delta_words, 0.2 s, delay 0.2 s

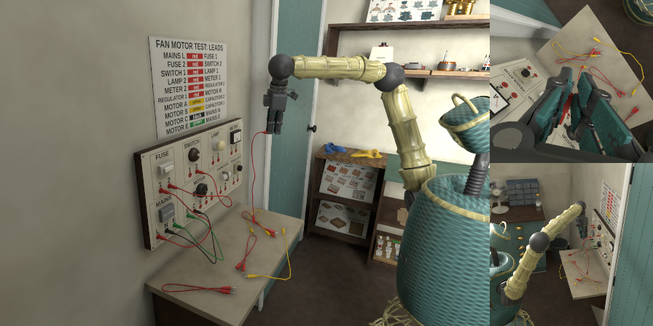R 115 256 1089, -4 98 20, 11 20 -97, 11. Base. Camera 1500, 1 34 94, 100 -2 0

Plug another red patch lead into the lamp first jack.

R left 50 away 14 tipaway 7 ccw 16 tipleft 2 close 10 B500500500
